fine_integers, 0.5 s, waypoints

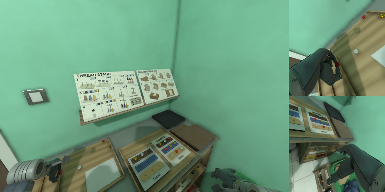R 345 -363 107, 5 -4 -100, 95 -31 6, 96, tips 15 -12 123, 21 106 124, 4 106 125, -13 107 122, -28 104 102. L 517 417 55, 0 0 -100, -93 -38 0, 6, tips 18 -31 106, 18 -61 108, 6 -44 67, -10 -40 60, -21 -40 54. Base. Camera 125 -9 635, 94 -10 -33, -10 -99 0
34481,-36290,10718,24919,18116,202,9600,1496,-1202,12307,2110,10564,12424,396,10632,12533,-1253,10668,12163,-2814,10436,10223,51700,41677,5530,26054,-17543,-22,591,1766,-3130,10613,1835,-6068,10752,620,-4373,6685,-983,-4037,5998,-2100,-3987,5393,0,0,0

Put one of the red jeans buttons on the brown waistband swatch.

34484,-36310,10705,24925,18121,209,9600,1492,-1200,12307,2113,10562,12425,393,10631,12533,-1256,10666,12164,-2816,10434,10224,56570,22106,5875,23683,-20653,-4,0,1769,-3365,10553,1848,-5671,10654,617,-4368,6674,-1044,-4100,5951,-2061,-3994,5329,5,0,0
